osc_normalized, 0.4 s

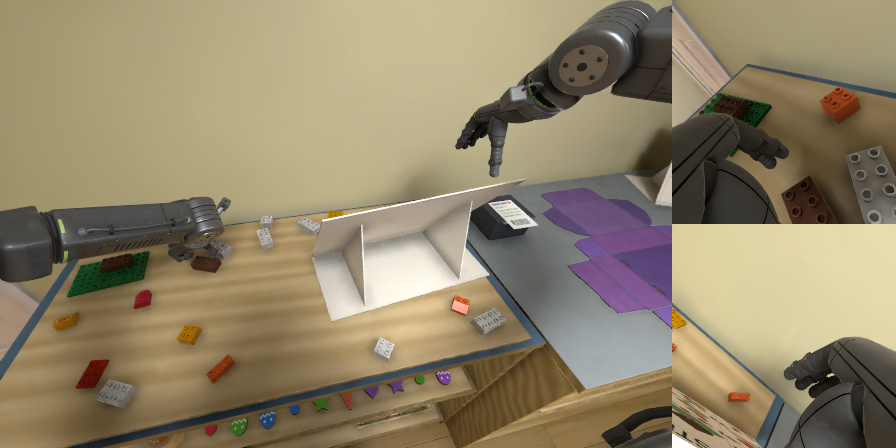R 503 -350 334, 0 0 -100, 100 0 0, 81, tips 13 -10 103, 18 89 104, 3 90 105, -11 90 102, -24 88 86. L 629 224 68, 19 -8 -98, -39 -92 0, 78, tips 13 6 104, 20 -84 106, 6 -84 105, -9 -34 55, -18 -33 50. Base. Head -12 43. Camera 135 -18 566, 72 -15 -68, -20 -98 0

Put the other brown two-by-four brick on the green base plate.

[0.000, 0.000, 0.000, 0.000, 0.000, 0.000, -1.00, 0.000, 0.000, 0.000, 0.000, 0.000, 0.000, 0.000, 0.000, 0.000, 0.000, 0.000, 0.000, 0.000, 0.000, 0.000, -0.003, 0.003, -0.135, 0.000, 0.000, 0.000, -0.92, 0.000, 0.000, 0.000, 0.000, 0.000, 0.000, 0.000, 0.000, 0.000, 0.000, 0.000, 0.000, 0.000, 0.000, 0.000, 0.000, 0.000, 0.000, 0.000, 0.000]
